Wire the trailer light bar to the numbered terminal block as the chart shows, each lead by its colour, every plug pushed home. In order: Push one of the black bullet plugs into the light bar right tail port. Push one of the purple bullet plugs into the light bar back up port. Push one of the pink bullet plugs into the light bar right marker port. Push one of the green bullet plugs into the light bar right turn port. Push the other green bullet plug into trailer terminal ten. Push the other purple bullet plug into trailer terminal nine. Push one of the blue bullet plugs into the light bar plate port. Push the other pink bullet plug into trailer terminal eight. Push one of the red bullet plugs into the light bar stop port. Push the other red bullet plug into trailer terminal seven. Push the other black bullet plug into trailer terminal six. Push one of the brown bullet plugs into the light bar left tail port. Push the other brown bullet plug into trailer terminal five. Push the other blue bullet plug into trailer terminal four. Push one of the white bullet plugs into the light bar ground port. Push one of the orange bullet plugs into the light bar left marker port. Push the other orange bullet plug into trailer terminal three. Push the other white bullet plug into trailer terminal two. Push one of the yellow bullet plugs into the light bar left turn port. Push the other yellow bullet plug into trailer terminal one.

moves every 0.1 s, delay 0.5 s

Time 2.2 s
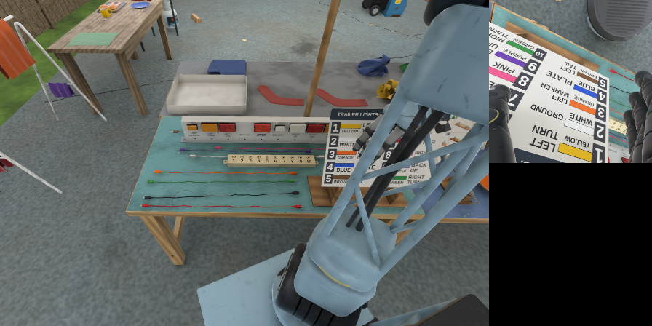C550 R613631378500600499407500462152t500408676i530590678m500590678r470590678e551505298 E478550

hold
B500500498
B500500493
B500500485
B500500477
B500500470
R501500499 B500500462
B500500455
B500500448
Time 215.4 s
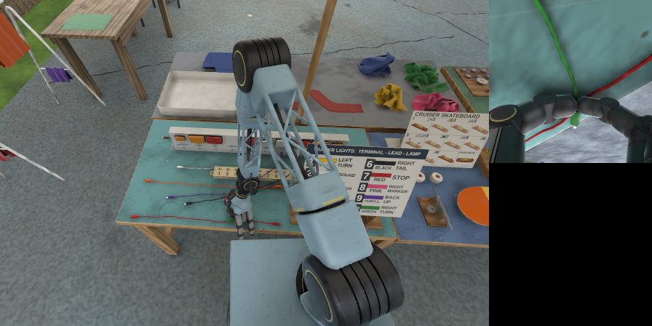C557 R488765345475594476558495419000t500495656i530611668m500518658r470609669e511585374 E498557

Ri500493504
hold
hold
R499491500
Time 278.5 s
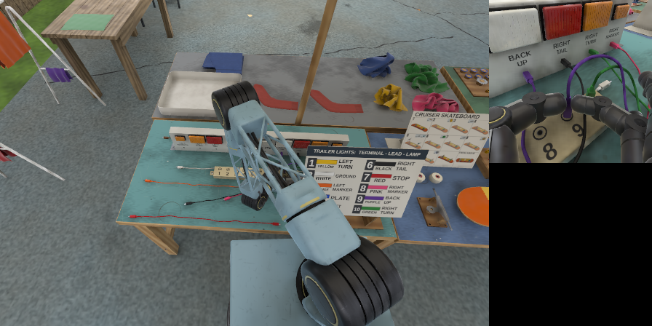C557 R555751403562531572576502435004t500483659i530594676m500510661r470595676e496617375 E498557

R501504502
R502504501
R502504500
hold
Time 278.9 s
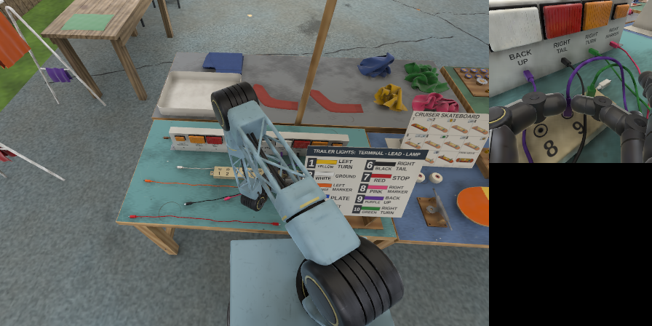C557 R554751403562530572576502435004t500483659i530594676m500510661r470595677e495618375 E498557

R501505500
hold
hold
R501500500t500510494i500502499m500484490r500501499
Rt500505496i500512494m500493494r500511494
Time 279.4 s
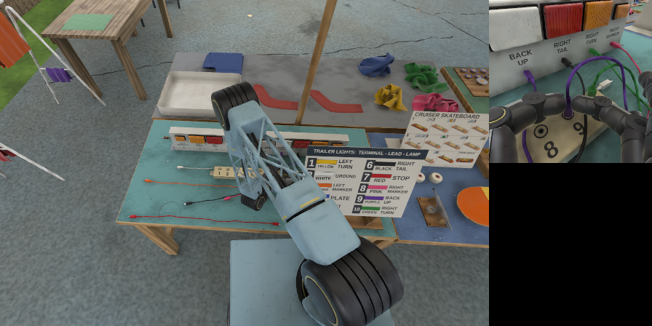C557 R554751403562530572576501435004t500483659i530594676m500510661r470595676e496618375 E498557

Rt500497498i500520488m500505498r500521487
R501500500t500493499i500525484m500511499r500522486
Rt500492500i500519487m500513500r500516489
Rt500493501m500509501r500510492
Rt500497501i500505496r500507494
Rr500505496
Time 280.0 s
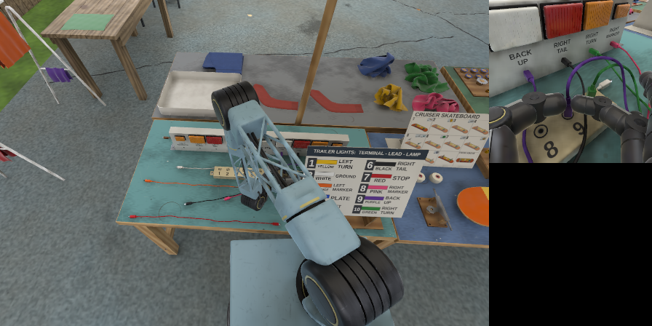C557 R554751403562531572576501435004t500483659i530597675m500510661r470597675e496617374 E498557

Rt500501500m500499500r500503498
Rt500501500r500502499
hold
hold
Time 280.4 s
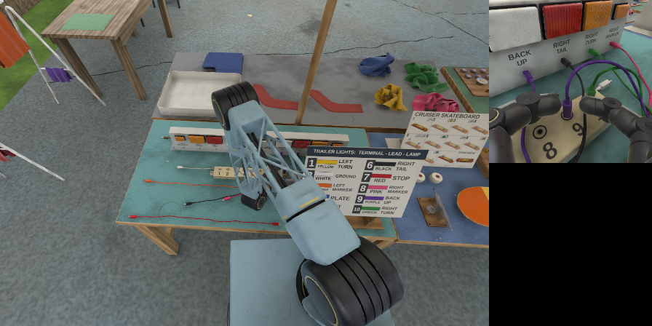C557 R554751403562530572576501435022t500476658i530623659m500522660r470619661e496618374 E498557

hold
hold
R491495491
R482487481
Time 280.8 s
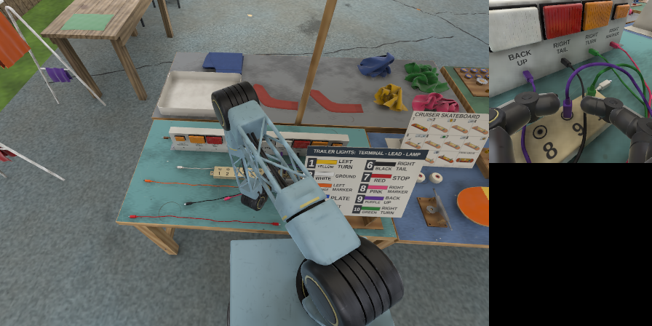C557 R554751403562530572576501435023t500476658i530624658m500522660r470625657e496618374 E498557

R476469476
R477454480500500500500
R483449491497499502500
R489453501495497504500
R494456509493497505500m500501500
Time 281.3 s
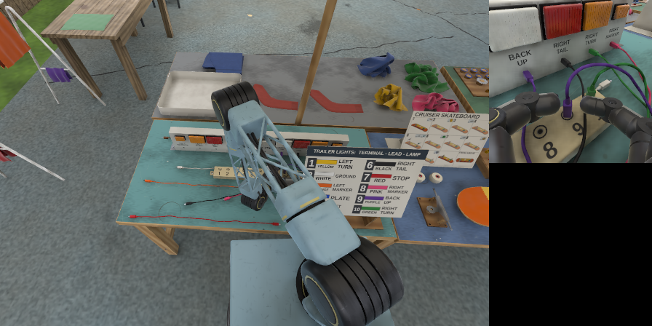C557 R553751402562530572576501435022t500476658i530624658m500522660r470625657e495617374 E498557

R497462514490496505500
R498469519487494506500
R499475522485492507500
R500477526483489508500
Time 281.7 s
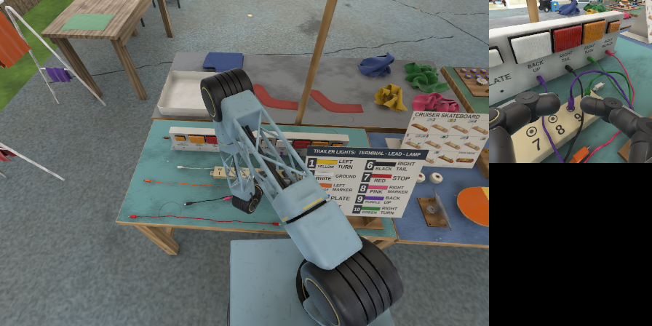C557 R545735395561532573576501435022t500476658i530624658m500522660r470625657e491601370 E498557

R501479530481486508500
R503480533480483508500
R503483535479479507500
R503484535479474506500
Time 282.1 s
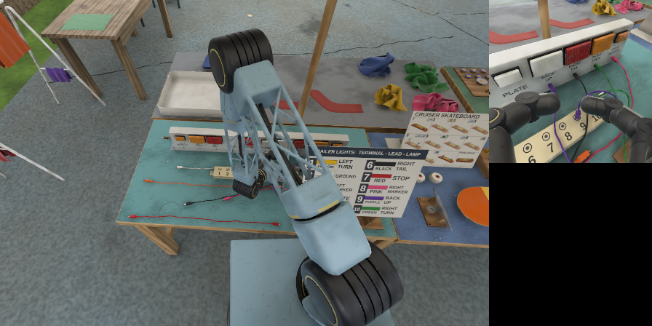C557 R542721399554546571580499440023t500476658i530624658m500522660r470625657e502574365 E498557

R503485535479470503500
R504486536480467501500
R502487537481463498500
R502487537482460496500
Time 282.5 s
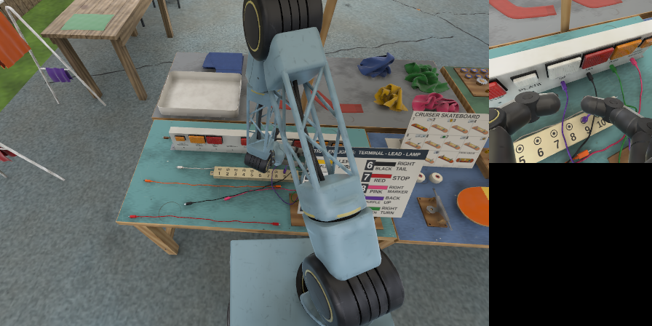C557 R542713411536567565590494456023t500476658i530624658m500522660r470625657e521551358 E498557

R502486537483458493500
R502487537483457491500
R501487538483455489500e521518517
R500487540483454487500e513524522
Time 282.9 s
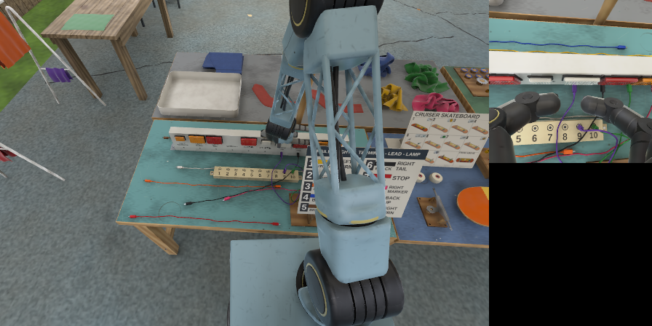C557 R542708424511585552599490495023t500476658i530624658m500523660r470625657e538539352 E498557

R500486543484455484500e501531526
R498486545484457482500e488537529
R496485547485461481500e478542530
R496485547487466481500
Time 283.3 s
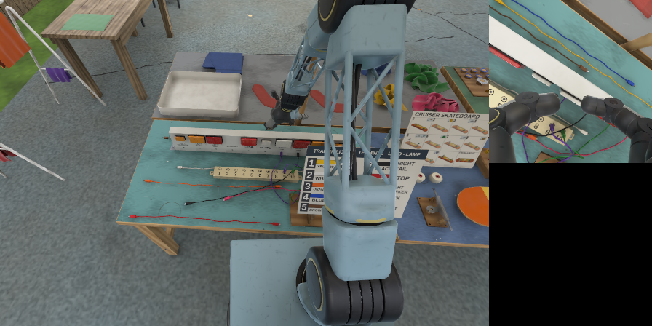C557 R542703438496595531584487552023t500476658i530624658m500523660r470625657e548540354 E498557

R497490532492479487500
R498496514497491494500
hold
hold
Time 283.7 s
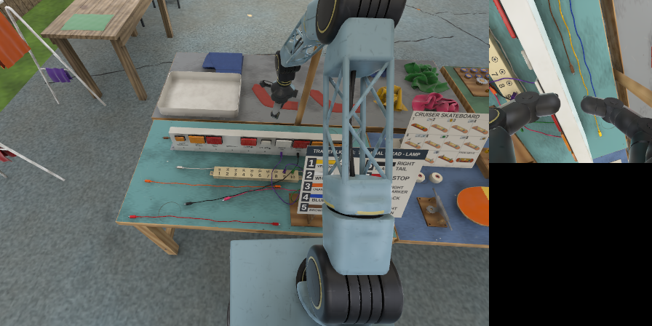C557 R542697454504600508534491594023t500476658i530624658m500523660r470625657e550551363 E498557

hold
hold
hold
R500501499
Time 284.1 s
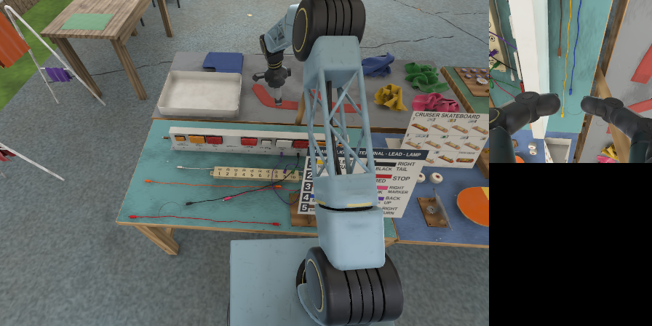C557 R542693467520598498501501600023t500476658i530624658m500523660r470625657e544563371 E498557

R499501500
hold
hold
hold
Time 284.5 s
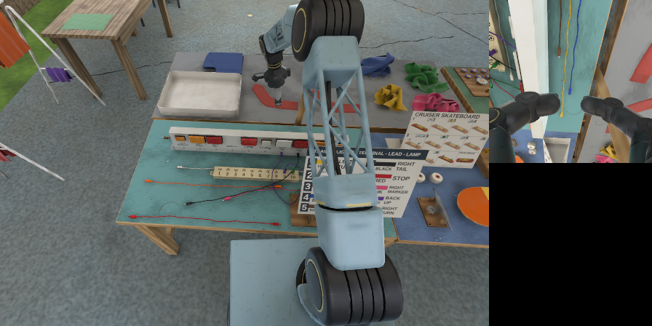C557 R542693467521598499501501600023t500476658i530624658m500523660r470625657e543563371 E498557

R514506493504506499500
R529511487508513498500
R540515482513524498500
R543515482516532499500
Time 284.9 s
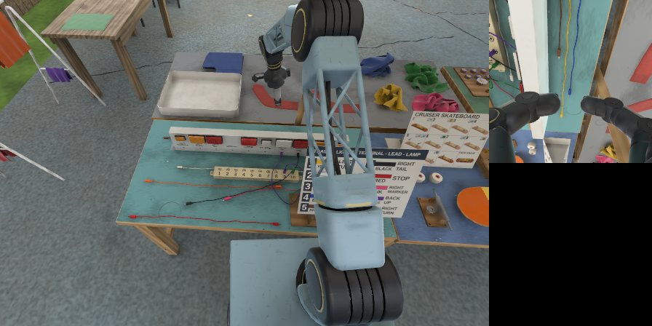C557 R542693467521598499501501600023t500476658i530624658m500523660r470625657e543563371 E498557

R549520483514536503500
R556524486508535507500
R564529492499530509500
R563533498491523509500
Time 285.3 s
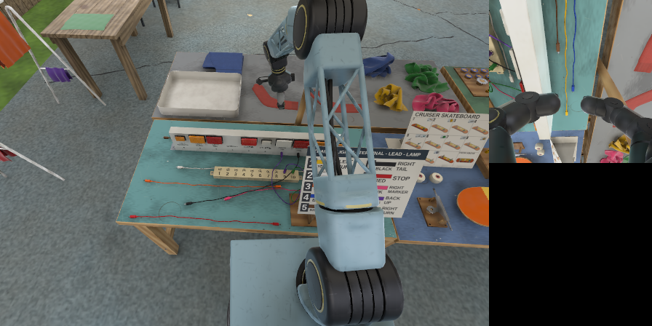C557 R549696464522597503513494599023t500476658i530624658m500523660r470625657e543561370 E498557

R553537505487515504500
R542540508488508498500e526560528
R532544512490498492500e512562525
R525551515492482490500e500561522
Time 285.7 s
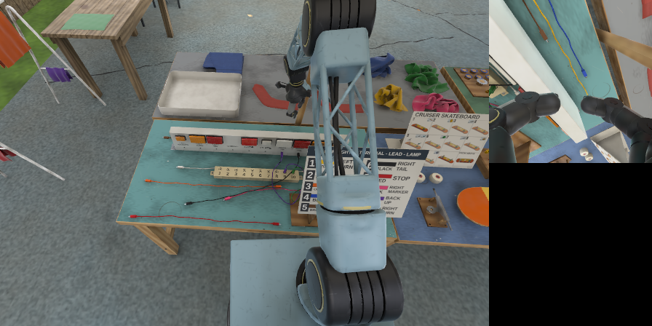C557 R569705458521598508558482579023t500476658i530624658m500523660r470625657e546557368 E498557

R517555518494472490500e491558519
R510554518496471493500
R505542515498478495500
R503523508500487498500
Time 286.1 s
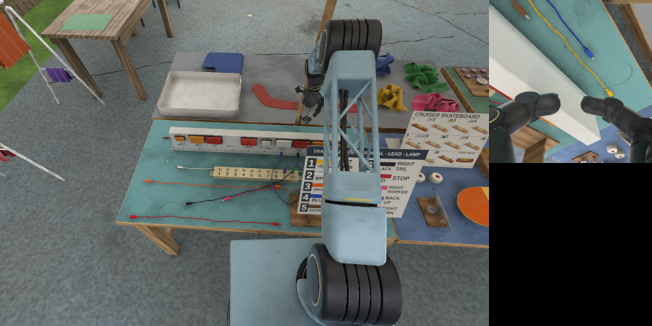C557 R589719459517598488573495569023t500476658i530624658m500523660r470625657e561576377 E498557

hold
R499498501
hold
hold
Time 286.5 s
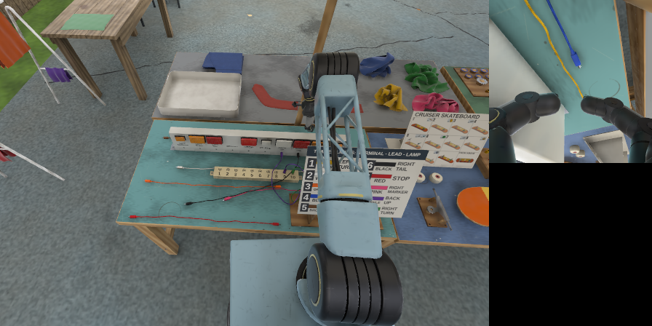C557 R597741466532594488546496589023t500476658i530624658m500523660r470625657e561600385 E498557

hold
hold
R500499500
hold
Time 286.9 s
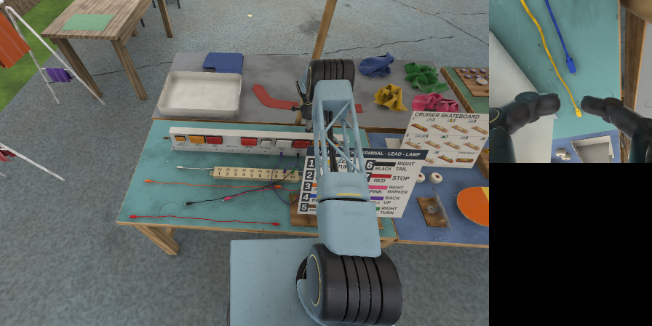C557 R597744468533594491539495592023t500476658i530624658m500523660r470625657e561605386 E498557

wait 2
R498516500t500499500
R496532501500499500500
R494544500500498500500
R495541501
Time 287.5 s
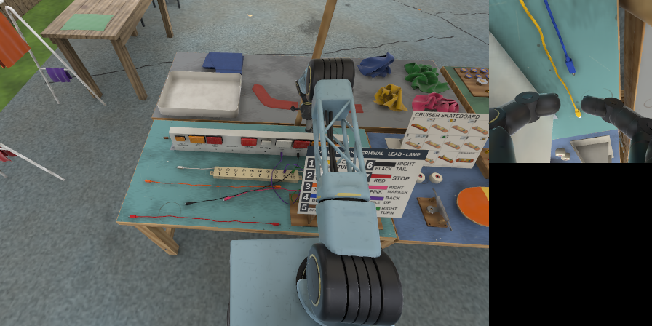C557 R597744468533594491539495592023t500476658i530624658m500523660r470625657e560605386 E498557

R497534500
R499525500501499500500
R500513500
R500504500
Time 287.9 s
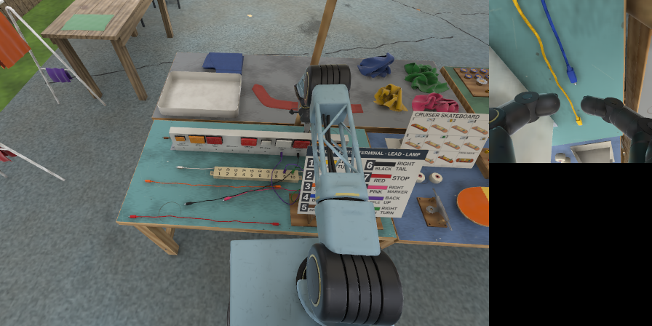C557 R596752468533594491539495592024t500475658i530624658m500523660r470625657e560610387 E498557

R500500500500500500500
hold
R500500500
hold
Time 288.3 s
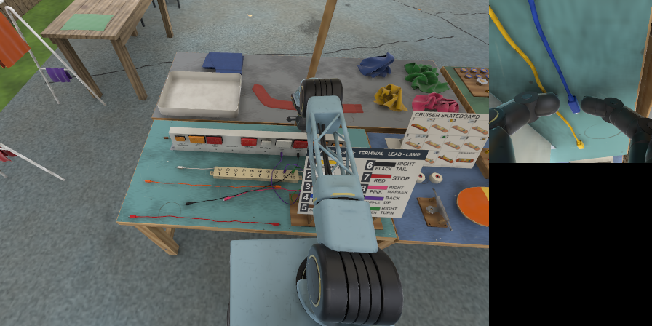C557 R595765468534594492537495593024t500475658i530624658m500523660r470625657e559622388 E498557

R500501499
R502503499
R503504499
R504505499
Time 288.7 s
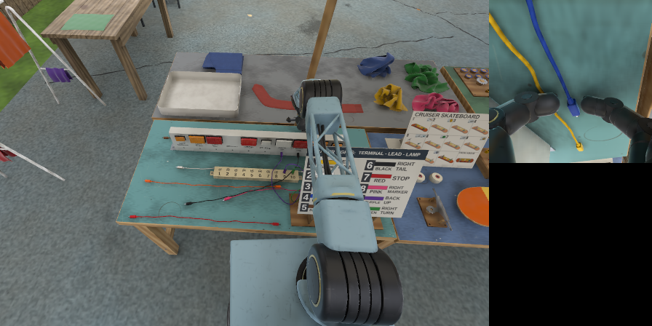C557 R595765468534594492537495593024t500475658i530624658m500523660r470625657e559623388 E498557

R503505499
hold
Rt500503501m500497500
Rt500504501m500495500
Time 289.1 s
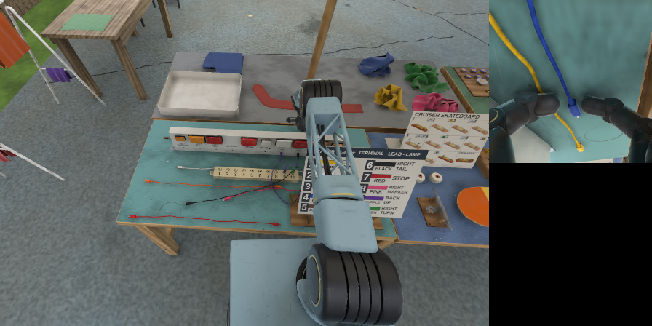C557 R595765468534594492537495593024t500475658i530624658m500523660r470625657e560623388 E498557

hold
Rt500503501m500495500
Rm500495500
Rt500502501m500495500
